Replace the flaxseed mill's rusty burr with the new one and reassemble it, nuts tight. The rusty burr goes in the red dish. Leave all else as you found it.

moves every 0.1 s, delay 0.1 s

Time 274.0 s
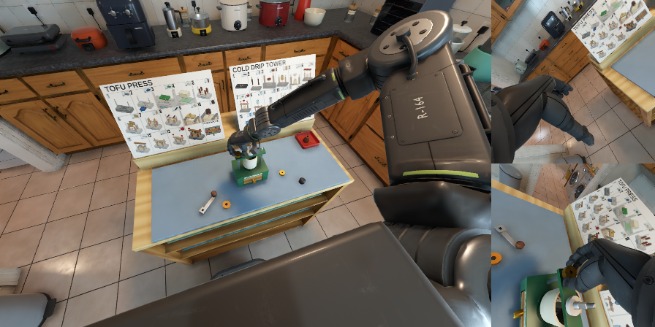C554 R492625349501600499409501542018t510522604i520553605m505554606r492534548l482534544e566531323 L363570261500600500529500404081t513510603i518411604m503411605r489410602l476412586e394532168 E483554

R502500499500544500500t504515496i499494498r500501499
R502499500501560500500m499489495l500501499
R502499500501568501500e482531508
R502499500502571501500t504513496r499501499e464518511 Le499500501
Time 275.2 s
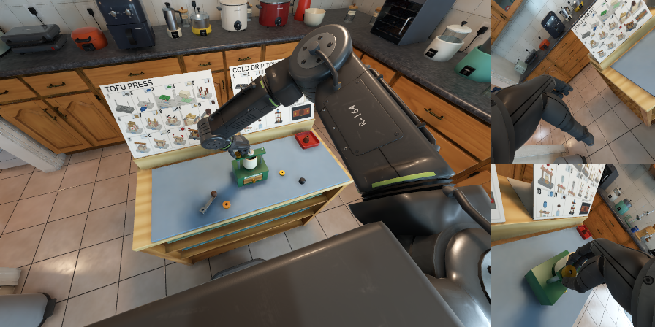C554 R493625350500600500583500556018t513523604i520553605m505553605r491536547l482535542e534536325 L363570261500600500529500404081t513510603i518411604m503411605r489410602l476412586e394532169 E483554

R500498499500534500500
hold
R500499498500504500500
Rt500510498i499496499m500492497
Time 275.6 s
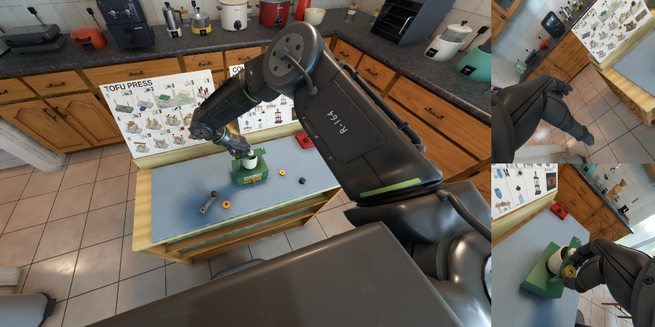C554 R492625350500600500598500519018t512523604i520553605m505553605r491536547l482535542e522533321 L363570261500600500529500404081t513510603i518411604m503411605r489410602l476412586e394532168 E483554

hold
Rt500507499i499497499m500494498
R500499498500499500500t500502499i500499499m500498499
R499499498500496500500t500499500i500500499m500500499
R499498498499489500500t500499500i500501500m500501500
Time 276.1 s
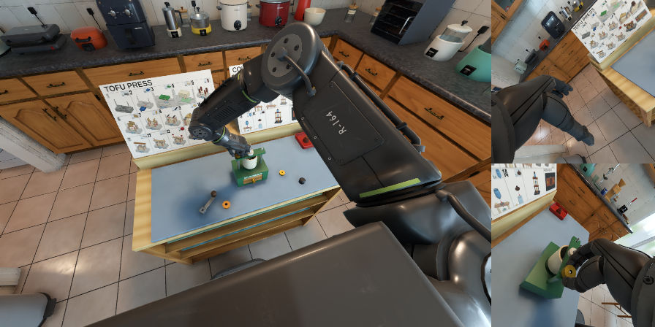C554 R492625350500600500598500519020t512522604i520554605m505555606r491536547l482535542e521534321 L363570261500600500529500404081t513510603i518411604m503411605r489410602l476412586e394532168 E483554

R500497499499479500500t500498500i500501500m500501500
R501495499500462501500t500497500i500501500m500501500
R502495499500447501500t500496500i500503500m500503499e524481503
R502496498500436500500t500498500e542491510
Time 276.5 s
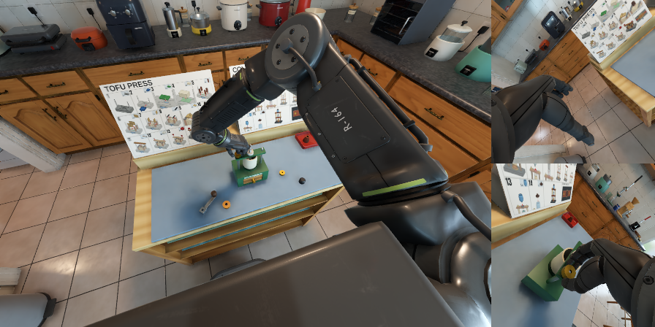C554 R492624350500600500589500546024t512520604i521557605m505557606r491536547l482535542e523531321 L363570261500600500529500404081t513510603i518411604m503411605r489410602l476412586e394532169 E483554

R501498499500432500500e558504515
R501499499500431501500i500501500m500502500r500499503l500499503e565511514
R501499499500431501500i500501500l500499502e576522512
R501499498500431501500r500498506l501498505e582532507
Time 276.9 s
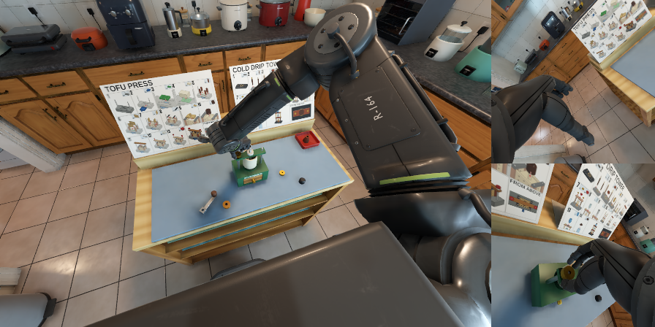C554 R492623350500600499531500595029t512518604i520559605m505560605r491535548l481535544e539530324 L363570261500600500529500404081t513510603i518411604m503411605r489410602l476412586e394532169 E483554

R501499499500431501500r500499503l500499502e586538500
R502500500500431501500l501498503e578536493
R503500501501432501500r500500502l501499502e562525489
R503500500501438502500l501499502e540511490
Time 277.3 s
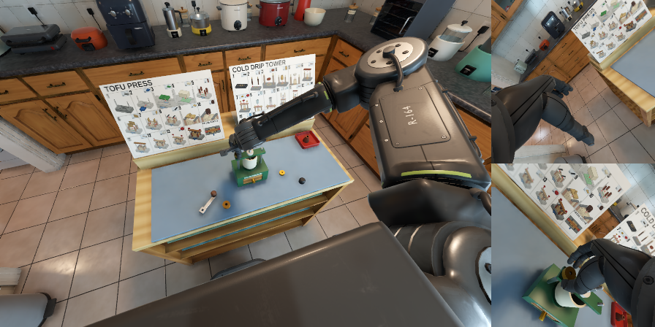C554 R491623349502600499454502589029t512518604i520560605m505560605r491534552l482533547e564540325 L363570261500600500529500404081t513510603i518411604m503411605r489410602l476412586e394532169 E483554

R503500500500444502500
R502499500499451502500r500500502l500500501e494474498
R501498503500459502500e492482500
R499497504501465502500
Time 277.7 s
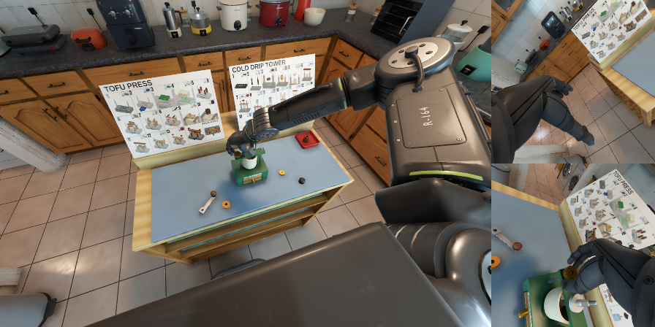C554 R492624349502600499409502542029t512518604i520560605m505561605r491534554l482532549e572539323 L362570261500600500529500404081t513510603i518411604m503411605r489410602l476412586e393532169 E483554

R500498503501468502500l500501501e514538500
R501499501500466501500
R504500500500456501500
R503500499500445501500
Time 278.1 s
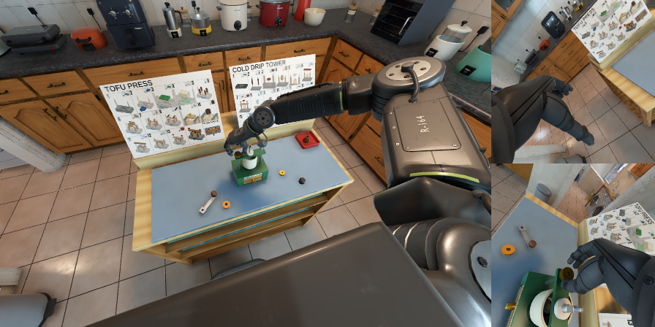C554 R491623350501600500400501505029t512518604i520560605m505561605r491534555l482533550e575546323 L363570261500600500529500404081t513510603i518411604m503411605r489410602l476412586e394532169 E483554

R501500499499435501500
R499500499499432501500e454523510
R499501499499436501500
R500503498500443501500e444500510
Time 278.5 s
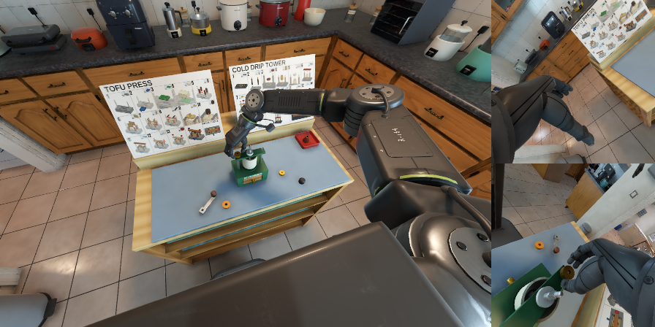C554 R492624350500600500422500438029t512518604i520560605m505561605r491534555l482533550e568558325 L363570261500600500529500404081t513510603i518411604m503411605r489410602l476412586e394532169 E483554

R500504498500451500500e443484507
R501502499501467499500e457478504
R501500501501482499500
R502499501
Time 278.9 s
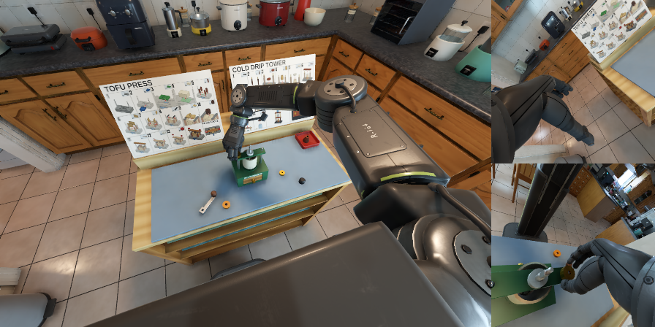C554 R491625349499600499463499407030t512518604i520560605m505561605r491534555l482533550e551556328 L363570261500600500529500404081t513510603i518411604m503411605r489410602l476412586e394532168 E483554

hold
hold
hold
hold
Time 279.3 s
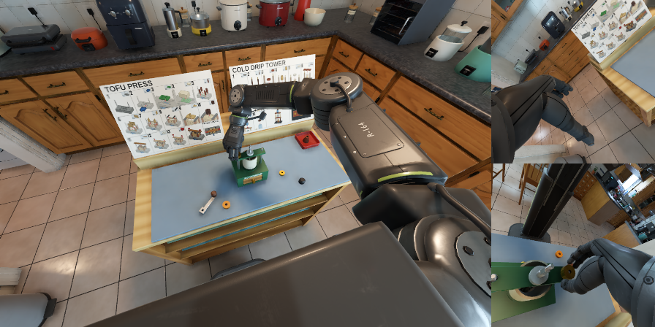C554 R492625350500600499466499406030t512518604i520560605m505561605r491534555l482533550e548555328 L363570261500600500529500404081t513510603i518411604m503411605r489410602l476412586e394532168 E483554

R502500499501501500500t500503500i499497500m500498500
Rt500505500i499495500m500495500
R503499500500502500500
Rt501500500i500495500m500495500
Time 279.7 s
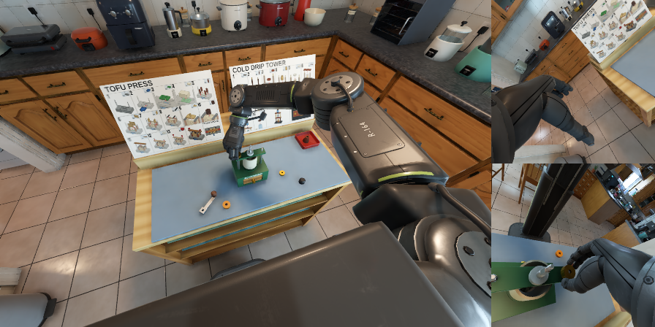C554 R492625350500600500465500406024t512520605i520557605m505558605r491534555l482533550e549555328 L363570261500600500529500404081t513510603i518411604m503411605r489410602l476412586e394532168 E483554

R502499499500502500500t501499500i500495500m500495500
R501500499500503500500i501500500m500495500
R502500499500507500500t500501500i500499500m501500500
R502500500500515500500t501510498i499496499m500498499r500500499l500500499
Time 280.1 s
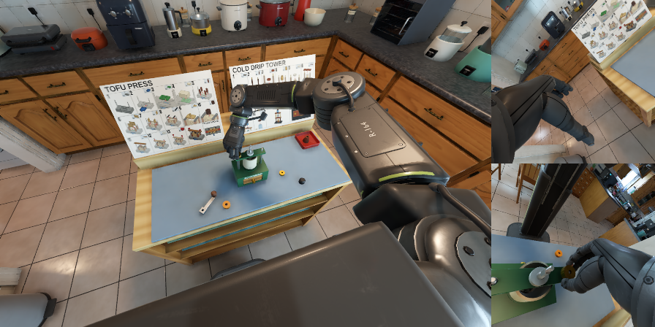C554 R492625350500600500463500407022t512519605i520554606m505553606r491534555l482533550e550554328 L363570261500600500529500404081t513510603i518411604m503411605r489410602l476412586e394532169 E483554

R502500500500534500500t501517496i499491498m500494497r500500497l501500498e531494498
R502500500500553500500i499491497m499492496
R502499499500566500500t502516496i499491497l501500498
R502499499500572501500t503517494i498490496m500491496r500500498l501500498
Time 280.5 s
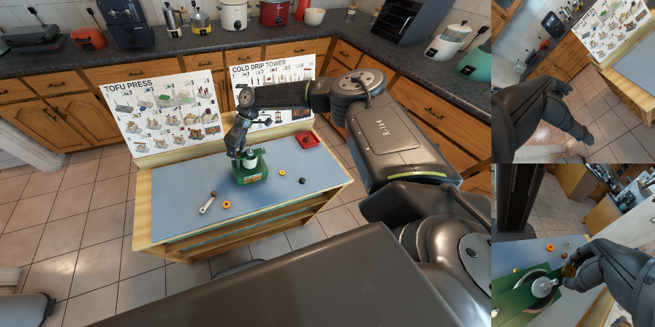C554 R492625350501600500429501430018t511522604i521553605m505554605r491534553l482533548e558552327 L363570261500600500529500404081t513510603i518411604m503411605r489410602l476412586e394532169 E483554

R502499499501571501500t504519493i498489496m500490496r500500498e538474490
R500500499501568502500t504519494r500500498l500500498
R500499498500554502500r500500498l500500498
R502499499500538502500t502519494r500500498e474447497
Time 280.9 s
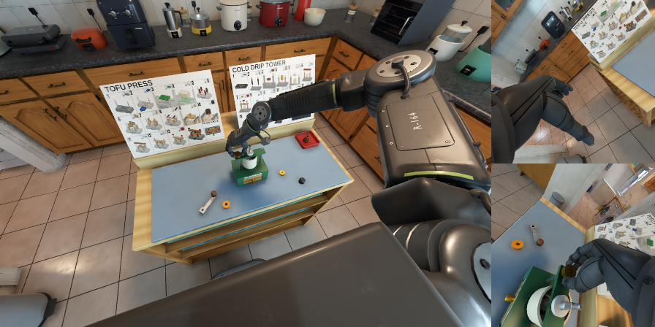C554 R492625350502600501400502503018t513523604i521553605m505553604r492534551l482533546e571544324 L362570261500600500529500404081t513510603i518411604m503411605r489410602l476412586e393532169 E483554

R502499499499525501500e477466498
R502499498500519500500i498491497r500501498l500501498
R501499498500517501500t503515496i498492498m500492497
R502499499500517501500t503514496i498494498m500493497
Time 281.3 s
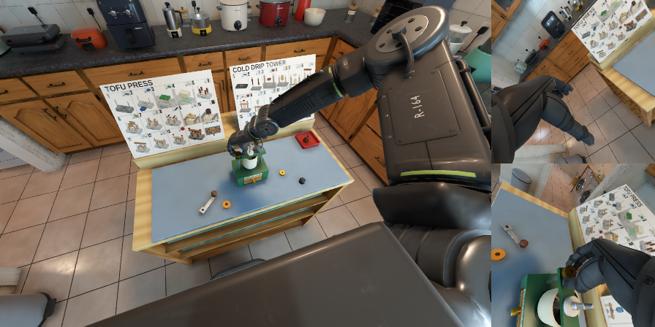C554 R492625350501600500406501533018t511523604i520552605m505554605r492534549l482534544e565530324 L363570261500600500529500404081t513510603i518411604m503411605r489410602l476412586e394532169 E483554

R502499499500518501500t504516496i498492498m500492497r500501499l500501499
R502499499500518500500t505518494i498491497m499490496
R501499499500522500500t504519494i498489497m499489496r500501499e517531499
R501500499500538500500t504518494i498489496r500501499
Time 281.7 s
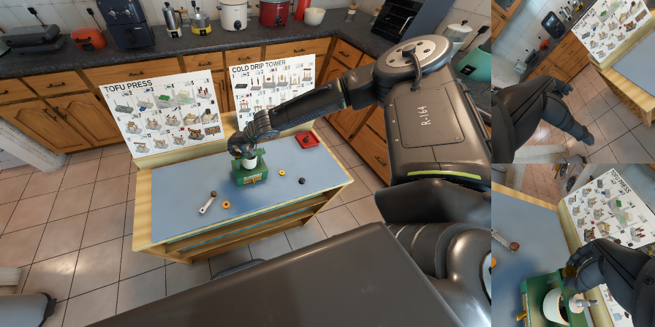C554 R492625349500600499414500551018t512523604i520553605m505554605r492535547l482535543e572538323 L363570261500600500529500404081t513510603i518411604m503411605r489410602l476412586e394532168 E483554

R501500500500555500500
R502499500501568500500e478529508
R502499499501573500500e457514511
R501500499501575500500e437490513
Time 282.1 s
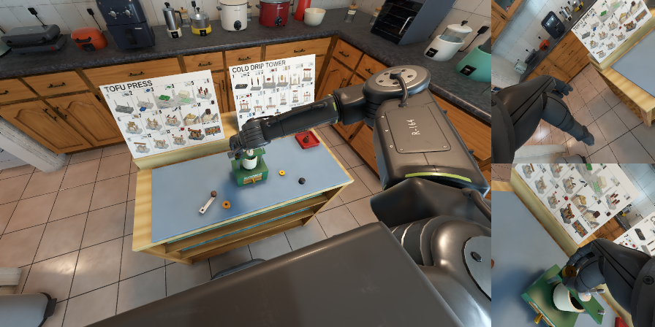C554 R492625350500600499459501591017t513523604i519553605m504554605r492536547l482535543e572549324 L363570261500600500529500404081t513510603i518411604m503411605r489410602l476412586e394532169 E483554

R501500498500575499500e422472510 Le499499502
R501499499500575498500e412459502
R502498499501569498500e418463495
R501498498501549498500e443476493
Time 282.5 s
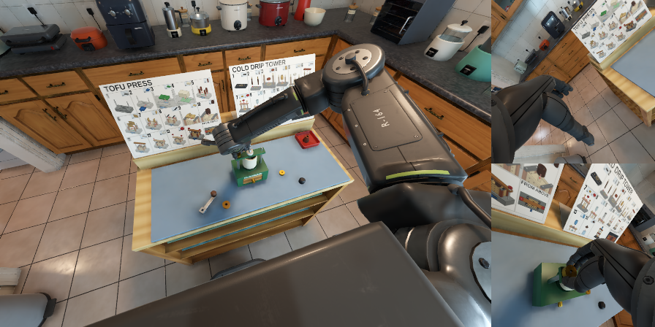C554 R492625350498600499542502591017t513523604i519553605m504553605r492536547l482535543e551543327 L363570261500600500529500404081t513510603i518411604m503411605r489410602l476412586e394532169 E483554

hold
hold
hold
Rt501515495i499491497m500491496
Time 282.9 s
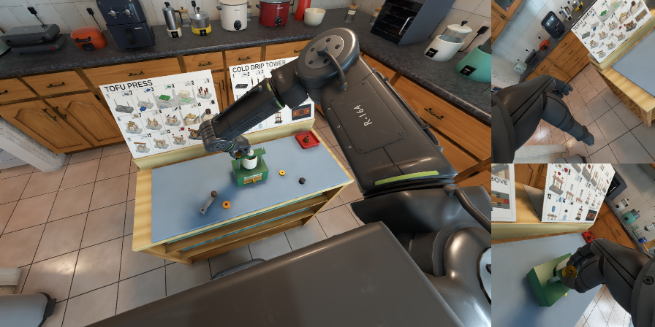C554 R492625350499600500568500573017t513523604i519553605m504553605r492536547l482535543e537537326 L363570261500600500529500404081t513510603i518411604m503411605r489410602l476412586e394532168 E483554

Rt500512497i500493498m500493497
Rt500513496i499492498
R501499499500502500500t501517495i499491497m500491496e496498499
R501499499500510500500t501519494i498489496m500490495e489495497
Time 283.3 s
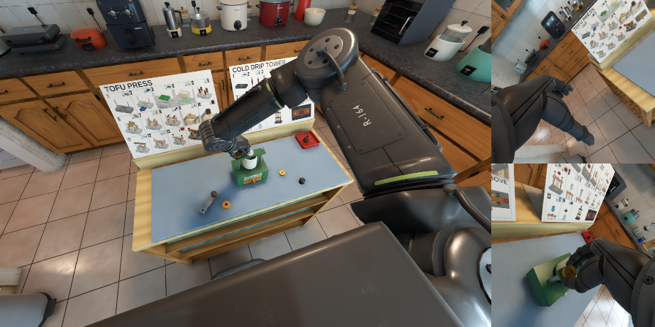C554 R492625350500600500568500573018t513523604i520553605m504554605r492536547l482535543e537537326 L363570261500600500529500404081t513510603i518411604m503411605r489410602l476412586e394532168 E483554

R501499499500518500500t501518494e481494495
R501499499500524500500t501512497i499493498m500493497e477495494
R501499498500524500500e478496494
R501499498500518500500
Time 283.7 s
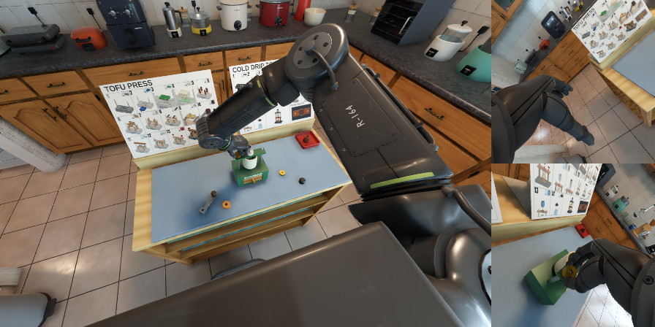C554 R492625350500600500581500558018t511523604i520553605m505554605r492536547l482535543e532535324 L363570261500600500529500404081t513510603i518411604m503411605r489410602l476412586e394532168 E483554

Rt503514496i498492498m500491497
Rt503516495i498491497m500490496
Rt503518494i498490496m500489495
hold
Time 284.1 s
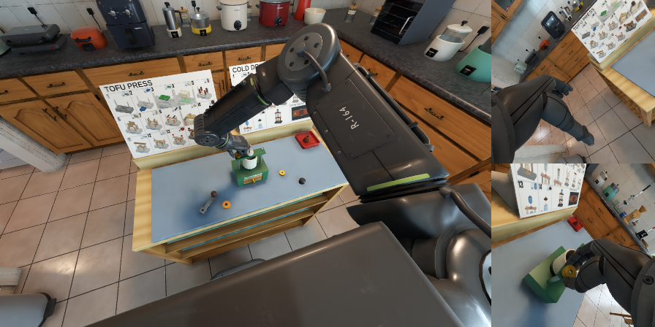C554 R492625350500600500588500548017t512523604i520553605m505554605r492536547l482535543e528535323 L363570261500600500529500404081t513510603i518411604m503411605r489410602l476412586e394532168 E483554

hold
R501499499500505500500e494499498
R501499499500513500500e487499496
R501499499500521500500e483498494
R501499498500525500500t503516495i498491497m499490496e480499493
R501499498500521500500t503514496i498492498m500491497e482500494
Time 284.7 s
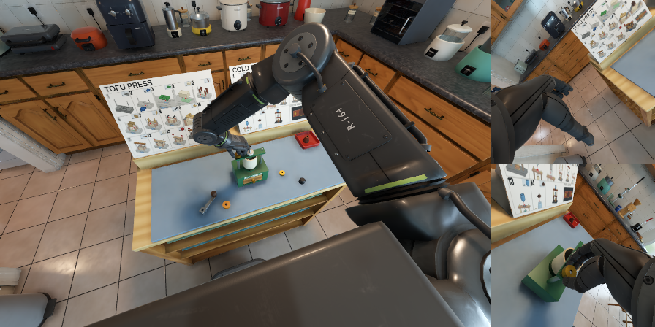C554 R492625350500600500593500537017t512523604i520553605m505554605r492536547l482535543e525534322 L363570261500600500529500404081t513510603i518411604m503411605r489410602l476412586e394532168 E483554

R501499498500513500500t503513496i498493498m500492497
Rt502515495i498491497m500491496
R501499499t503517495i498490497m499489496
Rt503518494i498489496
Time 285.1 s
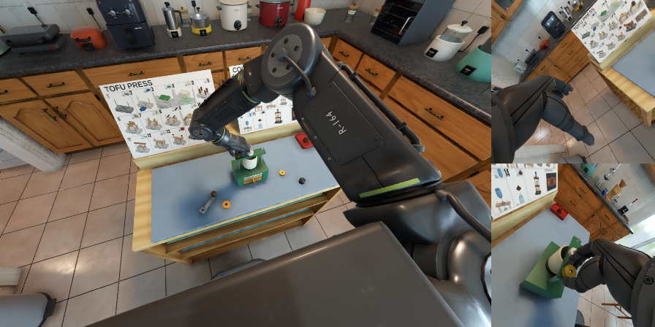C554 R492625350500600500598500519018t512523604i520553605m506554605r492536547l482535543e521534321 L363570261500600500529500404081t513510603i518411604m503411605r489410602l476412586e394532168 E483554

hold
Rt502513497i499493498m500492497
R500499498500499500500t501504499i500498499m500498499
R500498498500497500500t500499500i500501500m500501500
R500497498500490500500t500499500i500502500m500501500
R500496498500479501500t500498500i499501500m500501500
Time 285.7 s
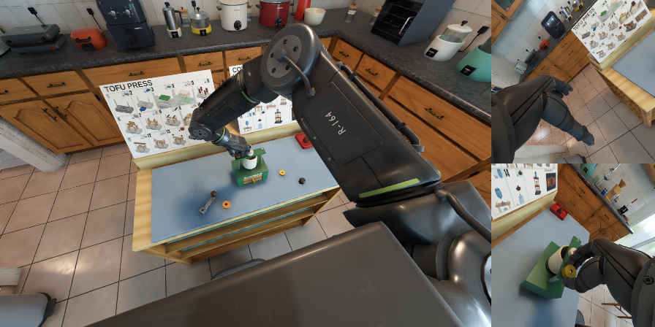C554 R492625350500600500598500520020t512523604i521554605m505556606r492536547l482535543e521534321 L363570261500600500529500404081t513510603i518411604m503411605r489410602l476412586e394532168 E483554

R501495499500461500500t500497500i499501500m500502500
R502495499499444500500t500496500i499503500m500503500e528485505
R502497499499433500500t500498500m500503499e547495512
R501498499500428501500t500499500e561504515
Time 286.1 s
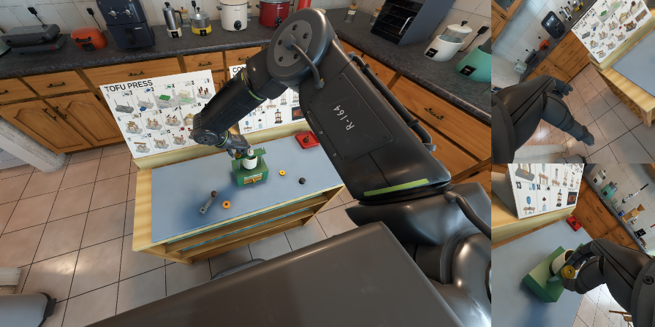C554 R492624350500600500584500554025t512520604i520557606m505558606r492536547l482535543e525529321 L363570261500600500529500404081t513510603i518411604m503411605r489410602l476412586e394532169 E483554

R501499499500427501500i500502500r500500501l500500501e570512514
R500500498500427501500r500499503l500499503e580524511
R501500498500427501500r500498506e589537505
R501500499500427502500t501499501r500500504l501498505e589543497
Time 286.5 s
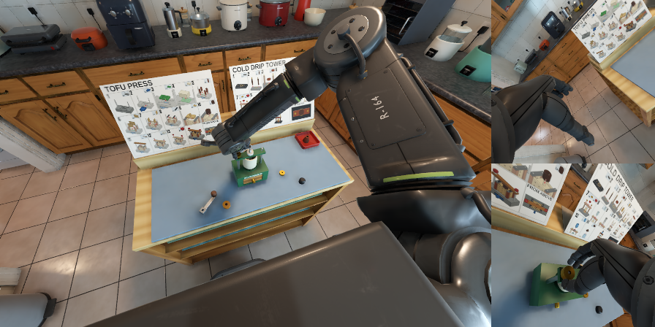C554 R491624350501600499516501599029t512519604i520560606m505560605r492536548l482535544e546532326 L363570261500600500529500404081t513510603i518411604m503411605r489410602l476412586e394532169 E483554

R503502501501427502500r500500502l500500503e575536491
R504504501501433502500t501500500r500500502e555525489
R503503502502453502500l500500501e532514492
Rl501499502
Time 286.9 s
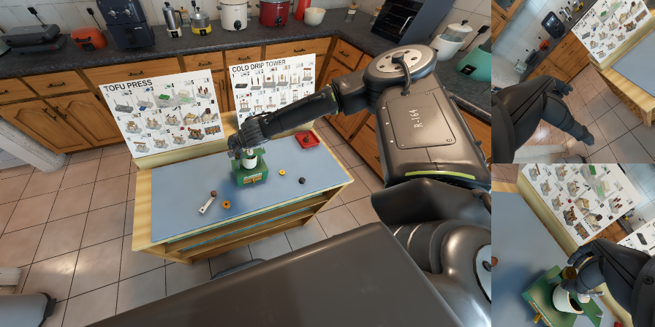C554 R491624349502600499438502578030t512518605i520560606m505560605r492535552l482534548e571543324 L362569261500600500529500404081t513510603i518411604m503411605r489410602l476412586e393532169 E483554

R501500501r500500502
hold
hold
hold
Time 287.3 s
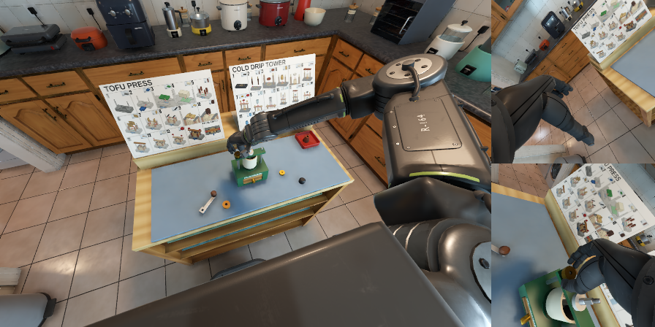C554 R491625350500600500423500563029t513519604i520560606m505560605r492534555l482533550e575545323 L363570261500600500529500404081t513510603i518411604m503411605r489410602l476412586e394532169 E483554

Rr500499501
hold
R502500499
hold
R502500498
hold
R501500499
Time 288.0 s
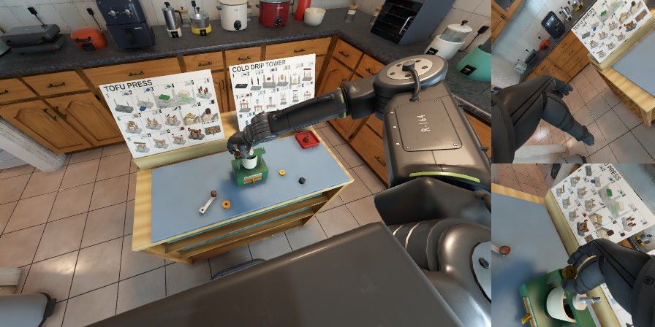C554 R492625350500600500423500564029t513519604i520560606m505560605r492533556l482533550e575545323 L363570261500600500529500404081t513510603i518411604m503411605r489410602l476412586e394532169 E483554

hold
Ri500499499
Rt500504500i500494499m500496500
R502499499i500495500
R502499499500501500500t500504500m500496500
Rt500504500i500497500m500496500
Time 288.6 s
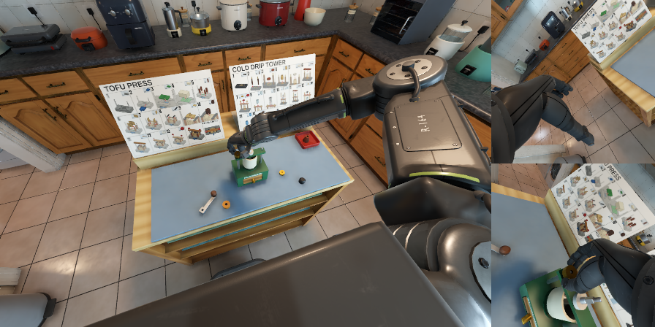C554 R492625350500600500423500564023t513521604i520556605m505558605r492533556l482533550e575545323 L363570261500600500529500404081t513510603i518411604m503411605r489410602l476412586e394532169 E483554

R501499500500502500500t500504500i501500500m500501500
Rt500501500i500499500m500499500
R502499500500505500500t501508498i499496499m500496499r500501499l500500499
R501500500500510500500t501516495i499492498m500492497r500500497l500500498
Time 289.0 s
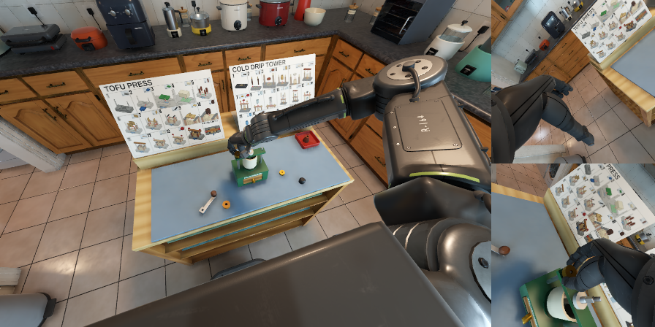C554 R492625350500600500424500565021t513523605i520556605m505557605r492533556l482533550e575545323 L363570261500600500529500404081t513510603i518411604m503411605r489410602l476412586e394532169 E483554

R501500499500518500500t502520493i499490497m500490496
R501499499500525500500l501500498
R501499499500531501500t502520493i498490497m499490496r500500498l501500498
R501499500500533501500t503519493m499489496r500500498e485510506
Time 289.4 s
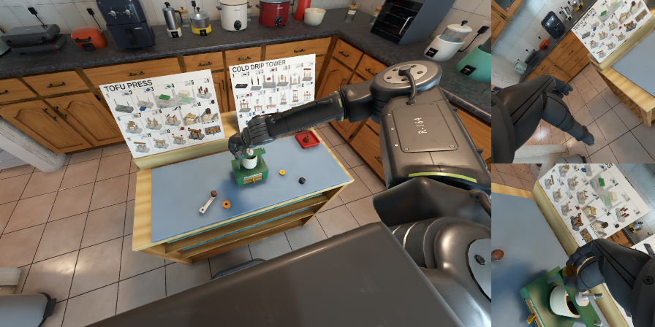C554 R492625350500600500436500577018t512525604i521554605m506556605r492533553l482533548e575548323 L363570261500600500529500404081t513510603i518411604m503411605r489410602l476412586e394532169 E483554

R502499500500527500500t504513496i498493498m499492497r500500498l500500498
R502499500501516500500m500492498r500500498l500500498
Rt506515496r500500498
Rt506517495i498492498m500491497r500500498l500501498
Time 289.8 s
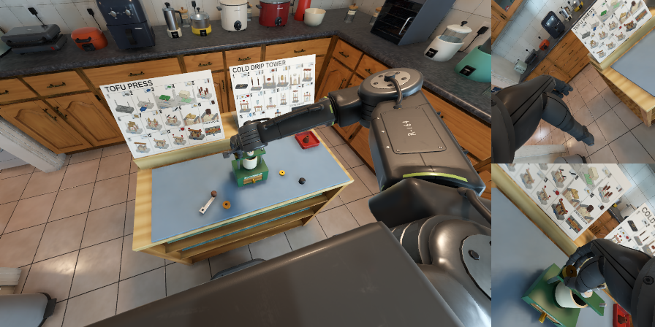C554 R492625350500600500463500593018t510524604i521553605m505556605r492533551l483533545e571551325 L363570261500600500529500404081t513510603i518411604m503411605r489410602l476412586e394532169 E483554

R502499499500501500500t506519493i498491497m500490496r499501498
Rt506520493i498490497
Rl500501499
R502499500500502500500r500501499
R502499500500509500500
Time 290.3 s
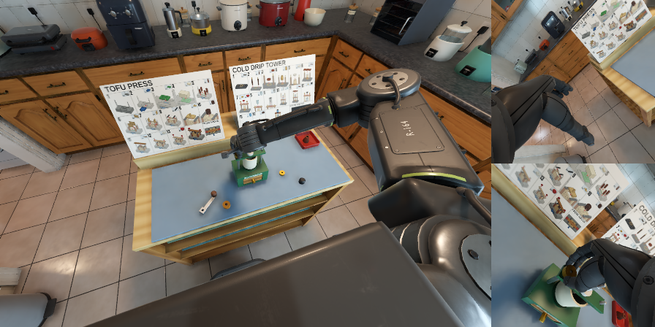C554 R492625350500600500465500594017t511525604i521553605m506556605r491534548l482534543e571551325 L363570261500600500529500404081t513510603i518411604m503411605r489410602l476412586e394532169 E483554

R502500500500518500500
R502500499500524500500t507520493r500501499l500501500e481502505
R502500499500525500500
R502499499500518500500e483496504
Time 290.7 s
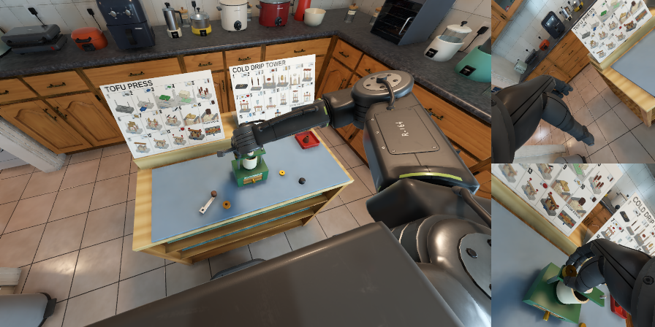C554 R492625350500600500479500598017t511525604i521553605m506556605r492535548l482535543e568552326 L363570261500600500529500404081t513510603i518411604m503411605r489410602l476412586e394532169 E483554

hold
Rt509520493i497489496m499489496r500501500
hold
hold
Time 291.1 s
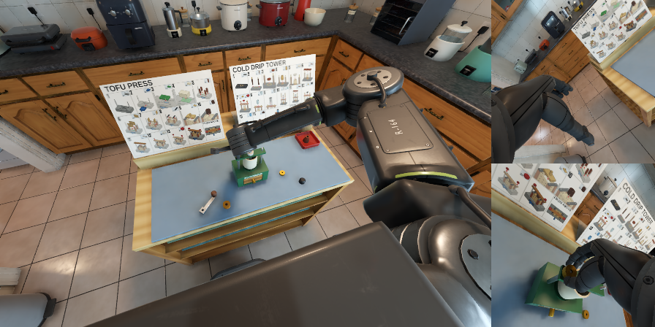C554 R492625350500600500495500600017t510525604i521554605m506556605r492536547l482535543e564551326 L363570261500600500529500404081t513510603i518411604m503411605r489410602l476412586e394532169 E483554

R502499499500502500500
R501499499500509500500e488493502 Le499500501
R501500499500517500500e477486503
R501499499500524500500t510520493m499491496e468480504 Le499500501
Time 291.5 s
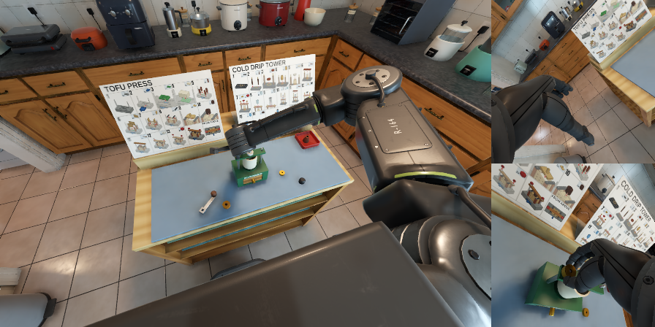C554 R492625350500600500500500600017t511525604i521554605m505554605r492536547l482535543e563551326 L363570261500600500529500404081t513510603i518411604m503411605r489410602l476412586e394532168 E483554

R501499499500525500500e466479502
R501499499500519500500
hold
hold
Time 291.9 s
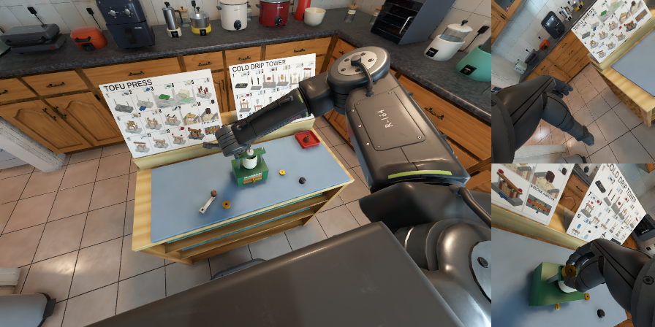C554 R492624350500600500524500597017t510525604i521554605m505554605r492536547l482535543e554544328 L363569261500600500529500404081t513510603i518411604m503411605r489410602l476412586e394532169 E483554

Rt512520493i497488496
hold
hold
Rt513520492
hold
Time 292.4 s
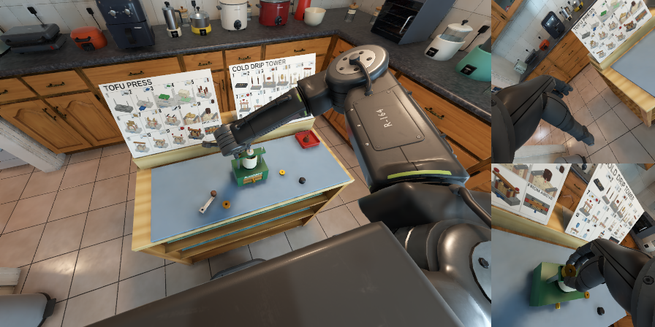C554 R492624350500600500525500597017t510525604i521554605m505554605r492536547l482535543e553543327 L363569261500600500529500404081t513510603i518411604m503411605r489410602l476412586e394532169 E483554

R500499499
R500498500
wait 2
R500499499500510500500e486492500
R500499499500518500500e475486499
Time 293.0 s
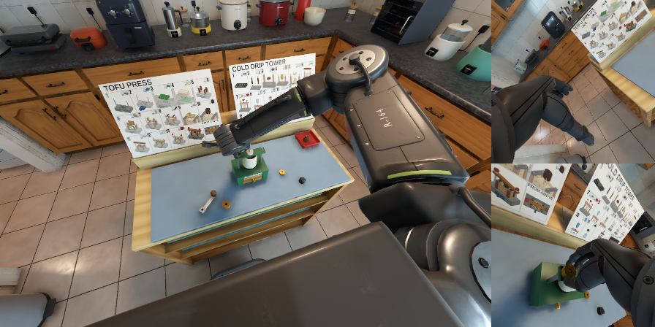C554 R492624350500600500525500597017t510525604i521554605m505554605r492536547l482535543e552543327 L363569261500600500529500404081t513510603i518411604m503411605r489410602l476412586e394532169 E483554

R500499499500525500500e468482498
R500498499500526500500e467482496
R500498500500520500500
hold
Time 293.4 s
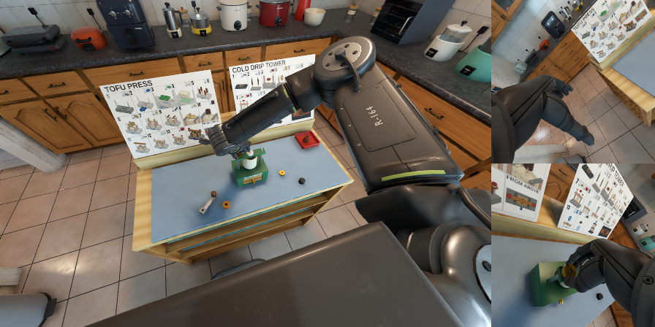C554 R492625350500600500546500589017t510525604i521554605m505555605r492536547l482535543e544539327 L363570261500600500529500404081t513510603i518411604m503411605r489410602l476412586e394532169 E483554

hold
R502499499
Rt504518494
hold
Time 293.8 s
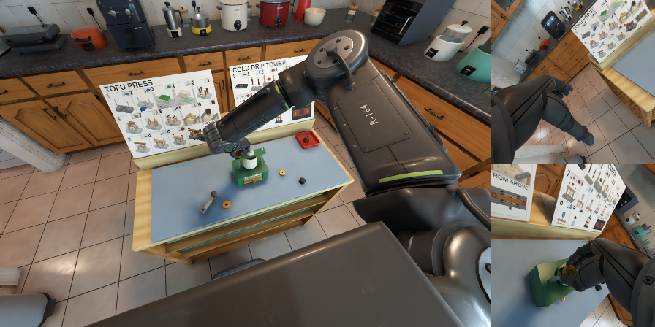C554 R492625350500600500554500584016t518526604i520553605m505555605r492536547l482535543e541538326 L363570261500600500529500404081t513510603i518411604m503411605r489410602l476412586e394532168 E483554

Rt501509497i499494498m500495498e496497499
Rt500500499i500499500m500499500
Rt500499500i500501500m500501500e494493498
R502498499t501499500i500502500m500501500
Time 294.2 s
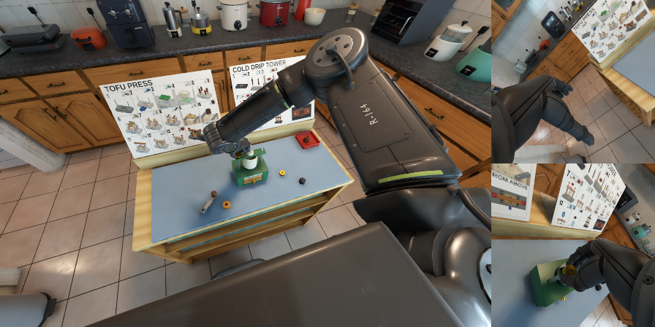C554 R492625350500600500554500584018t518524604i521554605m505556605r492536547l482535543e541537326 L363570261500600500529500404081t513510603i518411604m503411605r489410602l476412586e394532168 E483554

Rt501498500i499502500m500502500
R501499499t500498500i499502500m500503500
Rt498495500i499506500m500505500r500498502l500498502
Rt496495501i500507500m500503500r500499503l500499502
